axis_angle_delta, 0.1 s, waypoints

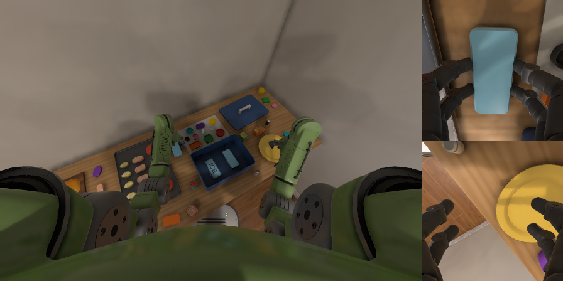R 393 -349 125, 0 0 -100, 100 -6 0, 92, tips 18 -54 147, 18 54 146, -18 54 147, -18 -54 146. L 499 223 21, 0 0 -100, 43 -90 0, 43, tips 18 30 146, 18 -29 146, -18 -30 146, -18 30 146. Base. Head 0 60. Camera 99 0 806, 49 0 -87, 0 -100 0

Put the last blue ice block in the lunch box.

right position: 0.0 0.0 0.0; thumb: 0.0 0.0 0.0; index: 0.0 -0.1 0.1; middle: 0.0 0.0 0.0; ring: 0.0 0.1 0.1
left position: -0.9 -1.5 5.0; rotation: -0.03 0.79 0.61 0.5; gripper: 2.8; thumb: 0.0 -2.2 -0.7; index: 0.0 3.2 -1.2; middle: 0.0 3.2 -1.2; ring: 0.0 -3.2 -1.2
base: 0.0 0.0 0.0
head: -0.2 -0.1
